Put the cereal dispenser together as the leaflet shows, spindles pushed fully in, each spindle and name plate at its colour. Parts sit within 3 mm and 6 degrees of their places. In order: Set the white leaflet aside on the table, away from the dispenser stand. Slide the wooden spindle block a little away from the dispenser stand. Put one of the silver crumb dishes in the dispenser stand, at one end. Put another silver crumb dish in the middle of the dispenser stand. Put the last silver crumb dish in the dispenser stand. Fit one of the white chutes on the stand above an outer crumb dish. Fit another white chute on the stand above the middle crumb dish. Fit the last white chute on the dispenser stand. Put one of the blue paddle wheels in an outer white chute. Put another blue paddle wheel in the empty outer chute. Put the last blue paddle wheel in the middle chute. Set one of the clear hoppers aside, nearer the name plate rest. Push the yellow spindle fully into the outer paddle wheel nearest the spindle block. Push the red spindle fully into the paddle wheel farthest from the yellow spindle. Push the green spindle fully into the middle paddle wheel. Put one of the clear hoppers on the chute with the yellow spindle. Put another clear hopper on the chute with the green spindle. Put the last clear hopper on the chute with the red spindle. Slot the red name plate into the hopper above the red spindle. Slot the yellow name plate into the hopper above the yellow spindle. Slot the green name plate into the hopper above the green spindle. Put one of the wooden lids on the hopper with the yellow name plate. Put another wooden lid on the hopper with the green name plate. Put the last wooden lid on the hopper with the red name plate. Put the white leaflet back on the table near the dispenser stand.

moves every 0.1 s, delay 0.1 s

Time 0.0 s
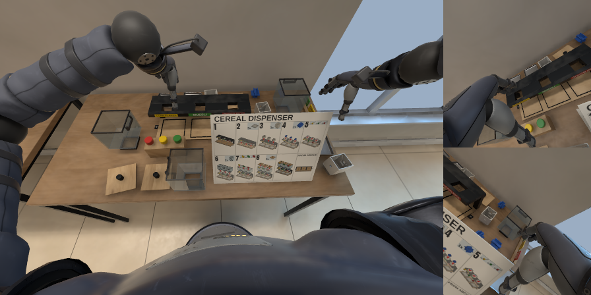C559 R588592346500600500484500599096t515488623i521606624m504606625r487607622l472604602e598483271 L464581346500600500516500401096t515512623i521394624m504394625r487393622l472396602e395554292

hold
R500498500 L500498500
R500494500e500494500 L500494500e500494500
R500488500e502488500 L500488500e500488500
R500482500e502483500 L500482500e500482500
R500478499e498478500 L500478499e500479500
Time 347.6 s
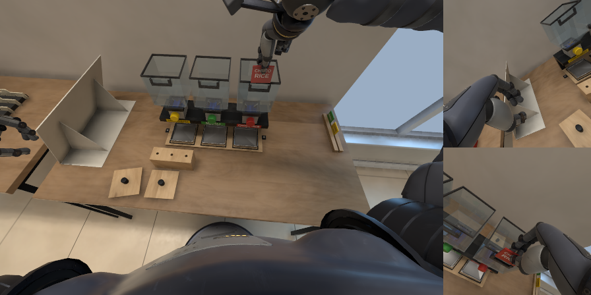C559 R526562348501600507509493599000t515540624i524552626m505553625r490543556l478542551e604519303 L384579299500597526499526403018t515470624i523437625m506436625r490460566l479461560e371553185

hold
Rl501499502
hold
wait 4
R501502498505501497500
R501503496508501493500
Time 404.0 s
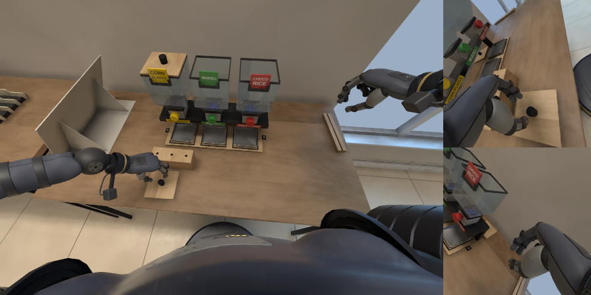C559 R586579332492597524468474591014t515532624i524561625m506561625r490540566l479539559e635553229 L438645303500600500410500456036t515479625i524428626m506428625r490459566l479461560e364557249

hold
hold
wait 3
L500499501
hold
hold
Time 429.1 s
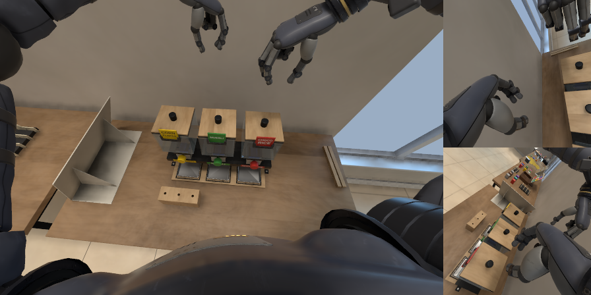C559 R533559332500600501400500508035t515522625i524571625m506571625r490540566l478539560e620529288 L491559368501600499409500458034t515478625i524428626m507429625r490459566l478460559e419525300

R500480500e500480501 L499480500e500481500
R499480500e500480501 L499480500e500480500
R499479500e500480500 L500479500e500479500
R500480499e500480500 L500479500e500480500
R500483499e501480499 L500482499e499481500
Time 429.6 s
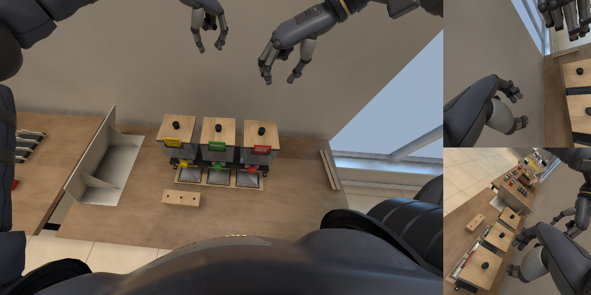C559 R533559332500600501400500508035t515522625i524571625m506571625r490540566l478539560e620529288 L491559368501600499409500458034t515478625i524428626m507429625r490459566l478460559e419525300

R500488500e501483499 L500488499e498484500
R500493500e500490500 L500494500e499491500
hold
hold
hold
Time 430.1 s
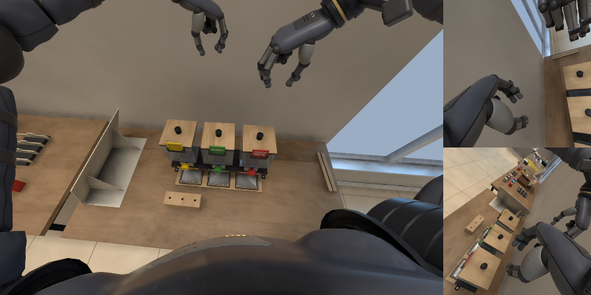C559 R533561332500600501400500508035t515522625i524571625m506571625r490540566l478539560e621528288 L491561368501600499409500458034t515478625i524428626m507429625r490459566l478460559e418525301

hold
hold
B500500498
R500499500 B500500490
B500500479
B501500468
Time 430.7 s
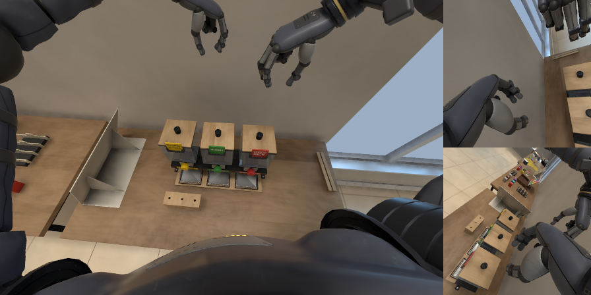C559 R533560332500600501400500508035t515522625i524571625m506571625r490540566l478539560e621528288 L491560368501600499409501458034t515478625i524428626m507429625r490459566l478460559e419525301

R503500499 B501500459
L503499500 B501500450
B501500443
R501499499 L502499499 B501500436
B501500430
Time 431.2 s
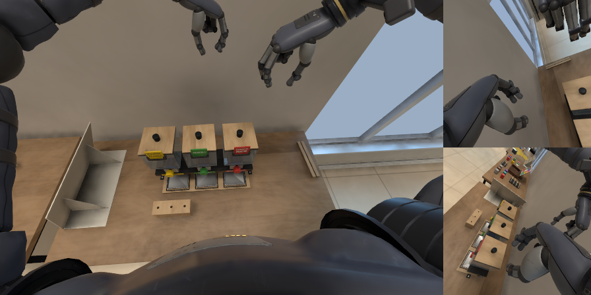C559 R534560332500600501400500508035t515522625i524571625m506571625r490540566l478539560e621528288 L491560368501600499409500458034t515478625i524428626m507429625r490459566l478460559e418525300

B501500426
B502500424
L501500499 B502500422
B501500422
R500500499 B501500423
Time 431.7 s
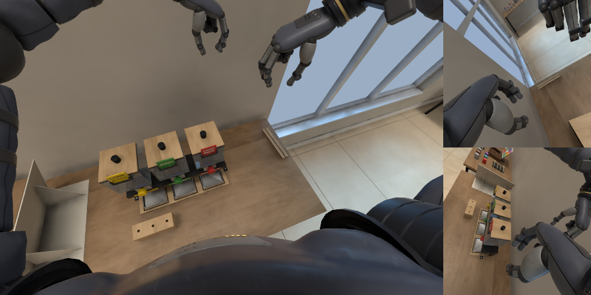C559 R534560332500600501400500508035t515522625i524571625m506571625r490540566l478539560e621528288 L491560368501600499409500458034t515478625i524428626m507429625r490459566l478460559e419525301

B502500426
B502500431
B501500437
B501500444
R498499500 L498499499 B501500452
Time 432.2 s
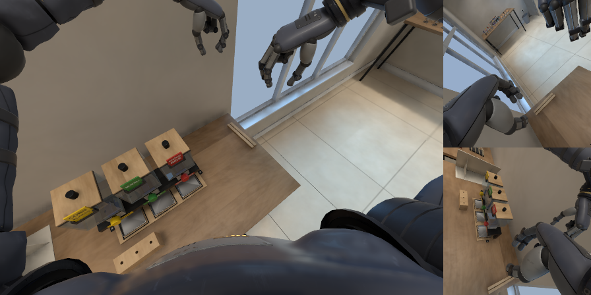C559 R534560332500600501400500508035t515522625i524571625m506571625r490540566l478539560e622528285 L491560368501600499409500458034t515478625i524428626m507429625r490459566l478460559e420525302

L498499499 B501500461
B500500471
R498500500 L498500500 B500500481
L497500500 B500500492
B495500500
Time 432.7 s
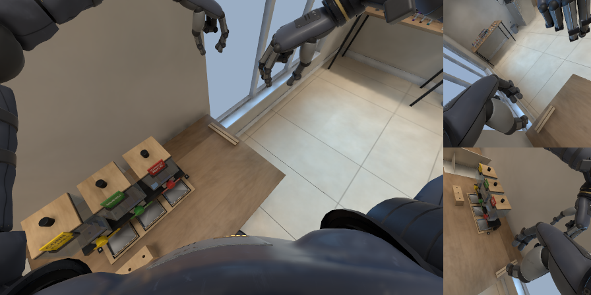C559 R534560332500600501400500508035t515522625i524571625m506571625r490540566l478539560e620528288 L491560368501600499409500458034t515478625i524428626m507429625r490459566l478460559e418525301

B484500505
B470500508
B458499512
B449499514
B442499514
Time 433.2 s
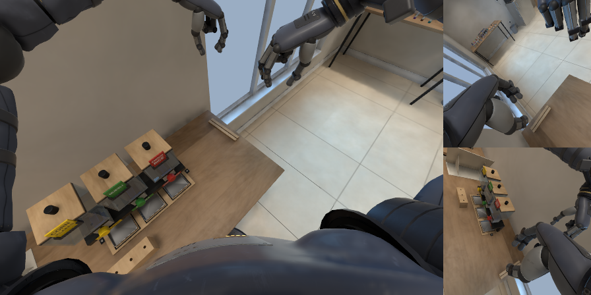C559 R534561331500600500400500508035t515522625i524571625m506571625r490540566l478539560e621528285 L491561368501600498409500458034t515478625i524428626m507429625r490459566l478460559e419525297

R500497493 B439499514
B440499515
B444499513
B451499511
B461500509
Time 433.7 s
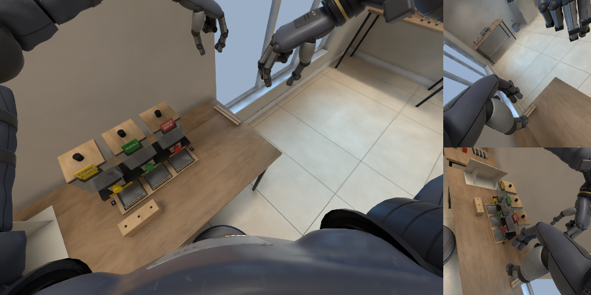C559 R533560332500600501400500508035t515522625i524571625m506571625r490540566l478539560e621528289 L491560368501600499409501458034t515478625i524428626m507429625r490459566l478460559e418525302

B473500506
B486500504
hold
hold
hold
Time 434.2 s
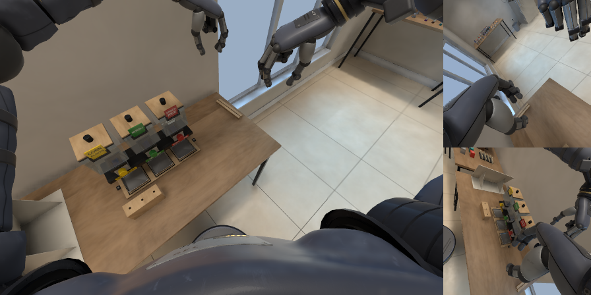C559 R533560332500600501400500508035t515522625i524571625m506571625r490540566l478539560e620528290 L491560369501600500409501458034t515478625i524428626m507429625r490459566l478460559e418525302

hold
hold
hold
hold
hold
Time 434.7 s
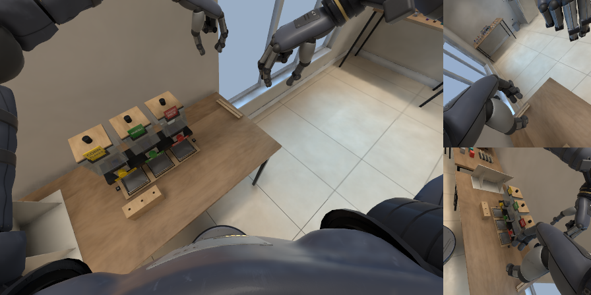C559 R533560332500600501400500508035t515522625i524571625m506571625r490540566l478539560e620528289 L491560368501600499409500458034t515478625i524428626m507429625r490459566l478460559e418525301

hold
L499501501t500498500i500502500
L494501496t500495499i499503499m500501500
L488502491500500501500t501483496i499509498m499507498r500500498l501500499
L480505487499499502500t500497500i500502500m500501500r500501500l501501500
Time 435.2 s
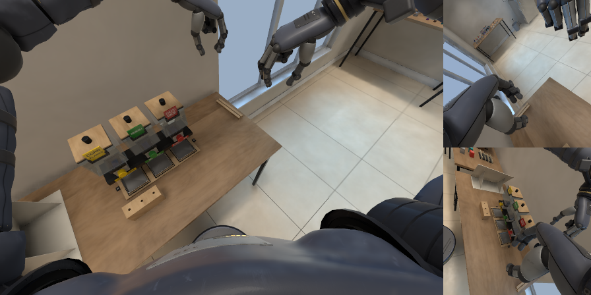C559 R533560332500600500400500508035t515522625i524571625m506571625r490540566l478539560e620528288 L490561368501600499409500458031t516476625i524430626m507429625r490459566l478460559e417525300

L472508485498498503500t501487496i499507498m500506498r500500499l501500499
L464511481498498504500t499506502i500499501m500500501r500500501l500500501e468499485
L458512477498499504500t500496499i500503500m500503500r500500499l500499500e464499481
L456512475498499504500t499508502i501497501m500499501r500500501l500500501e464499478
L456513474497498505500m500499501
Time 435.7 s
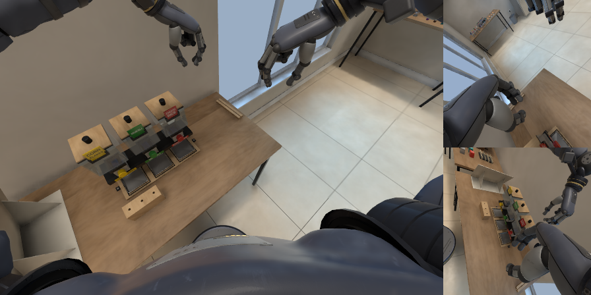C559 R533560332500600500400500508035t515522625i524571625m506571625r490540566l478539560e620528288 L473566358495600496411494455018t516468623i523435625m506434624r490460565l479461559e401525292

L457512475497498505500
L457513476497498505500
L456513476497498505500
L456513476497498504500e473504471
L456513475497499504500e475504470
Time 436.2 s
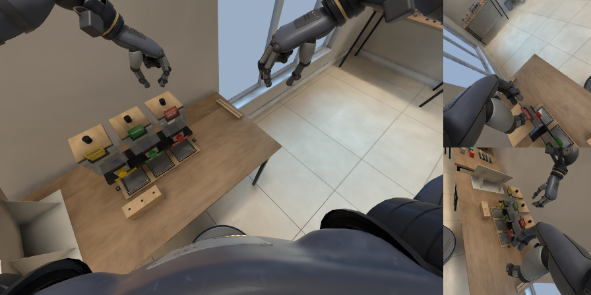C559 R533560332500600501400500508035t515522625i524571625m506571625r490540566l478539560e620528288 L449573344486599492414484452024t515472624i524433625m506433625r490460566l478461560e383528279

L456513475497499505500e477506470
L457513475497498505500e479507470
L457512476498498505500e480507468
L456512476497498504500
L456513476497498504500
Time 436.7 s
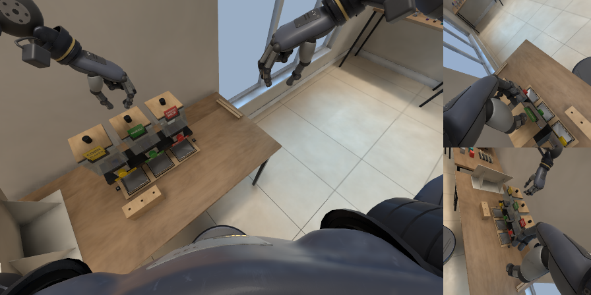C559 R533560332500600501400500508035t515522625i524571625m506571625r490540566l478539560e621528288 L424580331479597487417475450024t515472624i524433625m506433625r490460566l478461560e370531261

L456514476497498505500
L457513475497498505500
L457513475497499504500
L457513476497499504500
L456513476497498505500
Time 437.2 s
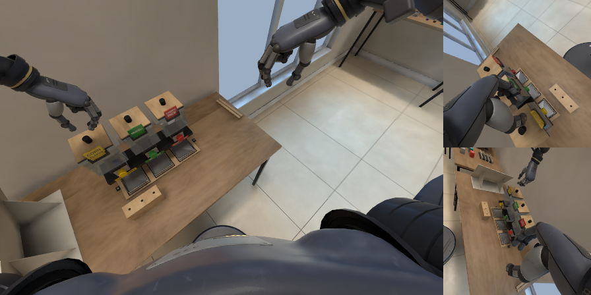C559 R533560332500600501400500508035t515522625i524571625m506571625r490540566l478539560e621528288 L400587317472594481421466449024t515472624i524433625m506433625r490460566l478461560e363538243

L456513476497498505500
L456513476497498505500
L456513476497498504500
L458515476497498504500
L459518477497498504500
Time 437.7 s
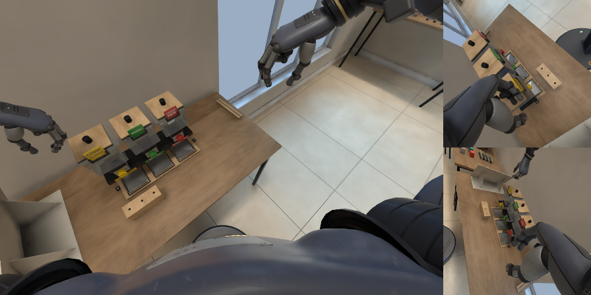C559 R533560332500600501400500508035t515522625i524571625m506571625r490540566l478539560e621528288 L372595302465590474426456448024t515472624i524433625m506433625r490460566l478461560e360544225

L460524478497499504500
L462528479498499504500
L463530480498498504500
L463531480497498504500
L464531480497499504500
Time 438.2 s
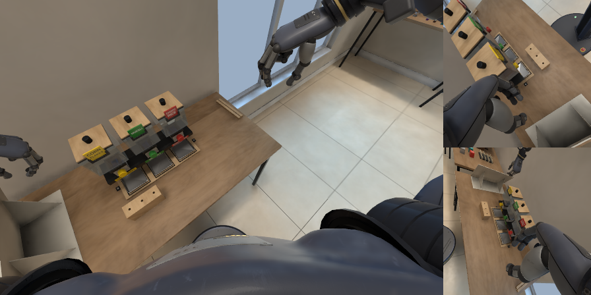C559 R533560332500600501400500508035t515522625i524571625m506571625r490540566l478539560e621528288 L353608291460586469431449448024t515472624i524433625m506433625r490460566l478461560e360547218

L464531480498499504500
L464532480498499504500
L465531480498499503500
L466530481498499503500
L468528482498498504500
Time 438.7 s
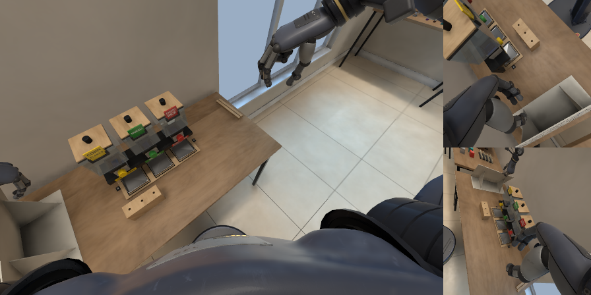C559 R533560332500600501400500508035t515522625i524571625m506571625r490540566l478539560e621528288 L330627278455581463436442449024t515472624i524433625m506433625r490460566l478461560e360549217

L472524485
L478519488499499502500
L485514491499500502500
L490509494e499499506
L495504497500500501500e500498504
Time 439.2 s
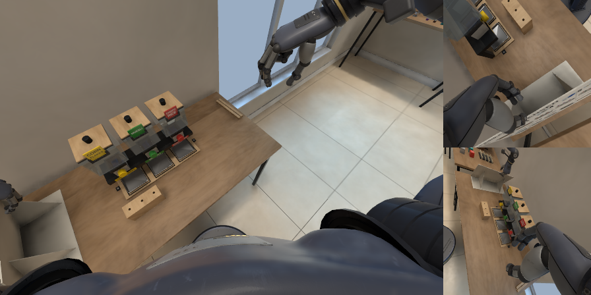C559 R533560332500600501400500508035t515522625i524571625m506571625r490540566l478539560e621528288 L318638271452578460440438450024t515472624i524433625m506433625r490460566l478461560e360550221

hold
hold
hold
L498503498
L495508495
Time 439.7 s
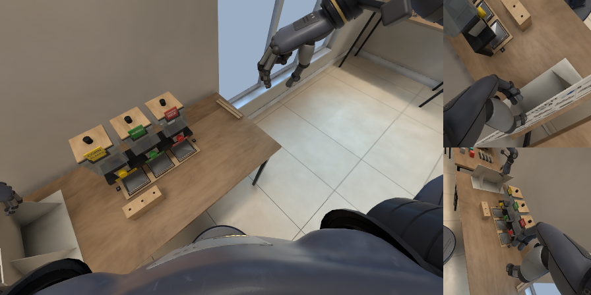C559 R533561332500600501400500508035t515522625i524571625m506571625r490540566l478539560e621529288 L317640270452578460440438450024t515472624i524433625m506433625r490460566l478461560e360550222

L493511492
L492512492
L492512493
L493511495
L495509495
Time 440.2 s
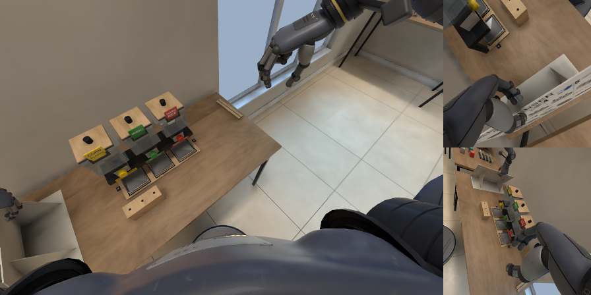C559 R533561332500600501400500508035t515522625i524571625m506571625r490540566l478539560e621529288 L313646267452578460440437450024t515472624i524433625m506433625r490460566l478461560e360552224

L496506497
hold
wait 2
Lt500495500i500504500m500505500
hold
Lm500505500
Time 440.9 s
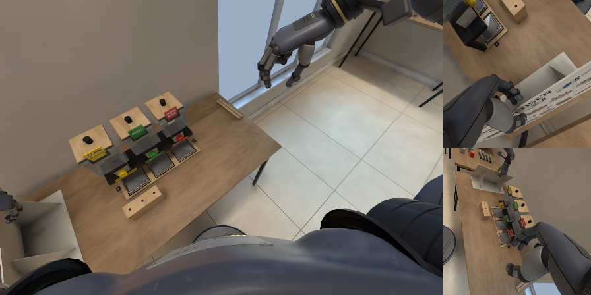C559 R533561332500600501400500508035t515522625i524571625m506571625r490540566l478539560e621529288 L311648265452578460440437450023t515472624i524434625m506434625r490460566l478461560e360553225

Lt500496500i500504500m500505500
Li500504500m500505500
Lt500497500i500504500m500505500
Lt500497500i500504500m500505500
Lt500496500i500504500m500505500
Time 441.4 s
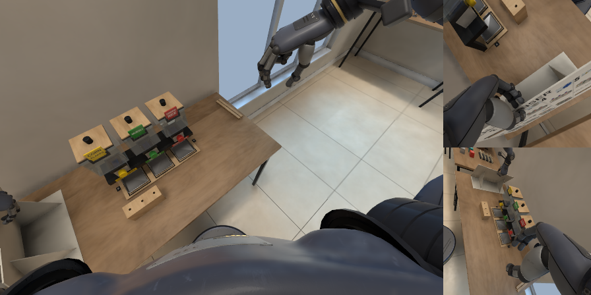C559 R533561332500600501400500508035t515522625i524571625m506571625r490540566l478539560e621529288 L311648266452578460440437450009t515465624i524441625m506442626r490460566l478461560e360553225

Li500504500m500506500
Li500505500
Lt500501500i500505500m500501499
L500500499t500499500m500502499
Lt501484494i498505497m499509495r500500499l500500499
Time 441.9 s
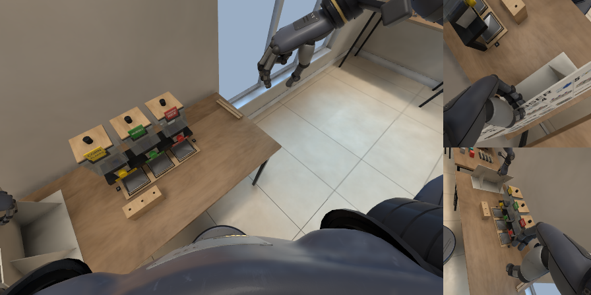C559 R533561332500600501400500508035t515522625i524571625m506571625r490540566l478539560e621529288 L311648266452578460440437450001t515464625i524447625m506447626r490460566l478461560e360553225

Lt503470486i497511494m498515492r500500497l501500497
Lt505461478i496516491m498520488
Lt505463479i496516492r500500497
L501500500499500500500r500500497l501500498
Ll501500498
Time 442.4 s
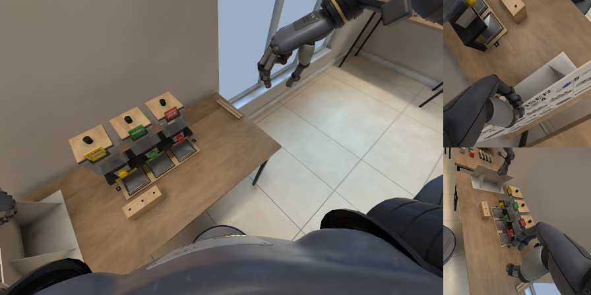C559 R533561332500600501400500508035t515522625i524571625m506571625r490540566l478539560e621529288 L311648265452578460440438450000t515461624i520449624m507449625r490460563l479461557e360552225

Lr500500497l500500498
Lr500500497l500500498
hold
Lr500499497l500499498
hold
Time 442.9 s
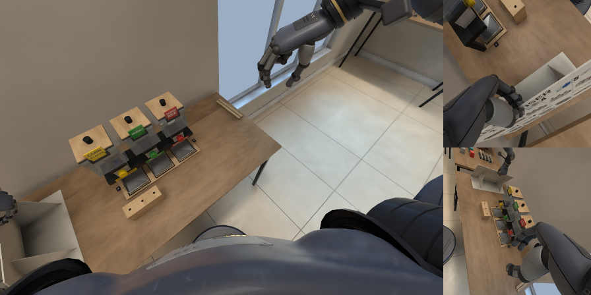C559 R533561332500600501400500508035t515522625i524571625m506571625r490540566l478539560e621529288 L311648265452578460440437450000t515461624i523449624m506449625r490460558l478460553e360553226

hold
Ll502502502
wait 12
L500497499
L500494499
L499490500
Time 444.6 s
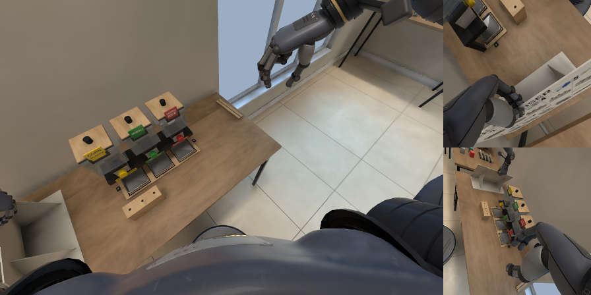C559 R533561332500600501400500508035t515522625i524571625m506571625r490540566l478539560e621529288 L312648265452578459440437451000t515461624i523449624m506449625r490459557l480462554e360552225

L500486501
L501481500
L501480500
L500487500
hold
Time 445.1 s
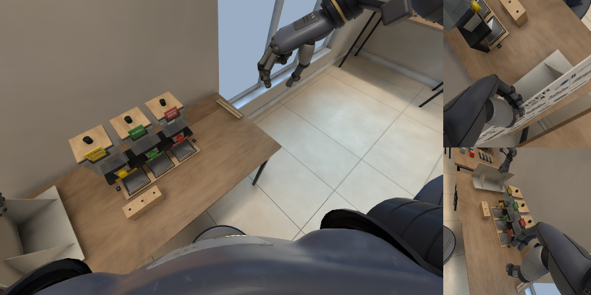C559 R533561332500600501400500508035t515522625i524571625m506571625r490540566l478539560e621529288 L311639265452578460440438450000t515461624i523449624m506449625r490459557l480462554e360550221

hold
hold
L505498499
L511496498500498501500
L518493497500497501500
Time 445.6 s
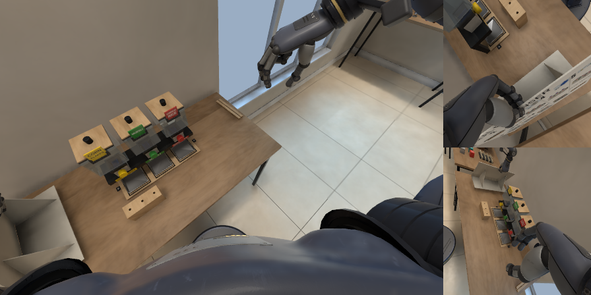C559 R534561332500600501400500508035t515522625i524571625m506571625r490540566l478539560e621529288 L313639265452578459440437450000t515461624i523449624m506449625r490459557l480462554e361550220

L526491495499496500500
L535488494499494500500
L542486493500492501500
L546485494500491501500
L549484494499491500500e506499477
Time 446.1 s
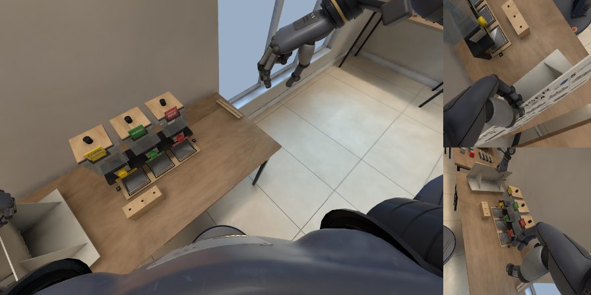C559 R534561332500600501400500508035t515522625i524571625m506571625r490540566l478539560e621529288 L331634262456578454447437444000t515461624i523449624m506449625r490459557l480462554e362548208

L550483496499490500500e506500481
L549483498499490500500e504499484
L549483499499490500500e504499489
L549483500499490500500e502500493
L549483502499490500500e502500498
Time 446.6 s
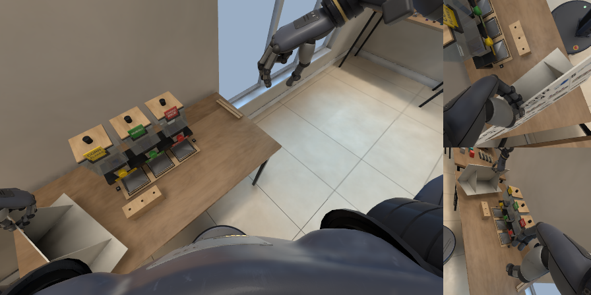C559 R533560332500600501400500508035t515522625i524571625m506571625r490540566l478539560e621528288 L358624260465577447458436435000t515461624i523449624m506449625r490459557l480462554e365547197

L549484503499490500500e499501504
L550487505498489500500e496501511
L551491507498488500500e494501518
L551495510499489500500
L550498512499489500500
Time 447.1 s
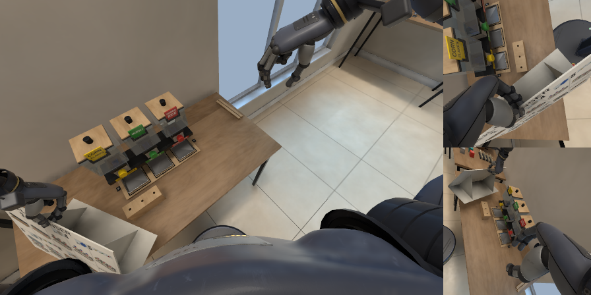C559 R533561332500600501400500508035t515522625i524571625m506571625r490540566l478539560e621529288 L389618263477576440473435429000t515461624i523449624m506449625r490459557l480462554e363548204

L549499514499488500500
L549499516499488500500
L549499518499488500500
L548499520499488500500
L546498522499488500500e505502559
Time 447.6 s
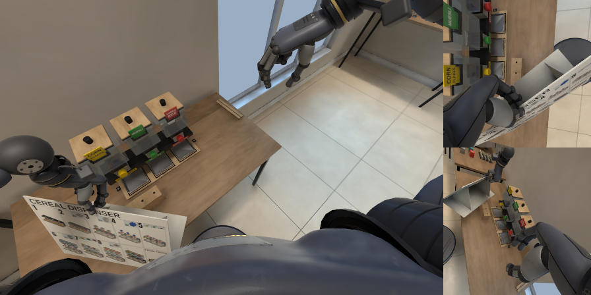C559 R533561332500600501400500508035t515522625i524571625m506571625r490540566l478539560e621529288 L413618271489576435487435425000t515461624i523449624m506449625r490459557l480462554e360549224

L545498524499488500500e509500559
L544498527499488500500e514500559
L543499529499488500500
L542499530499488500500
L541499532499488500500
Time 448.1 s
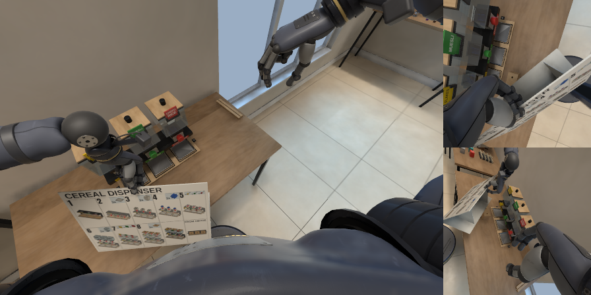C559 R533560332500600501400500508035t515522625i524571625m506571625r490540566l478539560e621528288 L441616287505575433506433426000t515461624i523449624m506449625r490459557l480462554e369550262

L538499534499488500500
L537499535499488499500
L535500536500489499500
L534500538500489500500e531501533
L532500539499489500500e533500531
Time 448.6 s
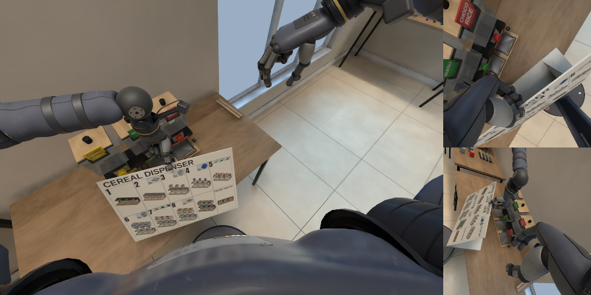C559 R533561332500600501400500508035t515522625i524571625m506571625r490540566l478539560e621528288 L460617305518574435520433429000t516461624i523449624m506449625r490459557l480462554e382552281

L531500540499490499500e532500527
L530500542500490499500
L528501543500490500500
L525508542500490500500
L524515541500490499500
